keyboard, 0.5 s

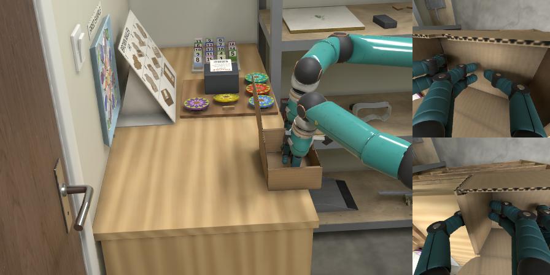R 199 773 1360, -19 97 13, -1 13 -99, 26, tips 0 -22 145, 12 22 146, -12 20 145. L 192 778 1245, -14 91 38, -5 38 -92, 11, tips 0 13 144, 12 -15 147, -12 -14 146. Base. Camera 801, -2 48 88, 100 4 0

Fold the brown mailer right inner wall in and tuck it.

R> d1 w8 k13 q3 j4 x21 thumb 0 6 -1 index 0 -7 -1 middle 0 -6 -1 L> z29
